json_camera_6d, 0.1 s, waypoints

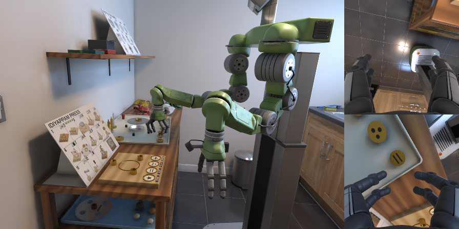R -90 116 1291, -4 97 26, 82 18 -55, 54, tips 18 -38 139, 18 32 132, -18 32 132, -18 -32 132. L 126 219 704, -4 96 26, -9 -26 96, 126, tips 18 74 147, 18 -74 147, -18 -74 147, -18 74 147. Base. Camera 1378, 4 -96 -26
{"right": {"position": [-0.090, 0.116, 1.291], "rotation": [0.575, -0.192, 0.795, 0.818, 0.178, -0.548], "gripper": 0.054, "thumb": [0.018, -0.038, 0.139], "index": [0.018, 0.032, 0.132], "middle": [-0.018, 0.032, 0.132], "ring": [-0.018, -0.032, 0.132]}, "left": {"position": [0.126, 0.219, 0.704], "rotation": [-0.995, -0.011, -0.095, -0.088, -0.264, 0.960], "gripper": 0.126, "thumb": [0.018, 0.074, 0.147], "index": [0.018, -0.074, 0.147], "middle": [-0.018, -0.074, 0.147], "ring": [-0.018, 0.074, 0.147]}, "base": [0.000, 0.000, 0.000]}

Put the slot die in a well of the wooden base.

{"right": {"position": [-0.077, 0.131, 1.330], "rotation": [0.458, -0.216, 0.862, 0.888, 0.152, -0.434], "gripper": 0.022, "thumb": [0.018, -0.027, 0.135], "index": [0.018, 0.021, 0.126], "middle": [-0.018, 0.021, 0.126], "ring": [-0.018, -0.021, 0.126]}, "left": {"position": [0.126, 0.219, 0.704], "rotation": [-0.995, -0.012, -0.095, -0.089, -0.263, 0.961], "gripper": 0.126, "thumb": [0.018, 0.074, 0.147], "index": [0.018, -0.074, 0.147], "middle": [-0.018, -0.074, 0.147], "ring": [-0.018, 0.074, 0.147]}, "base": [0.000, 0.000, 0.000]}
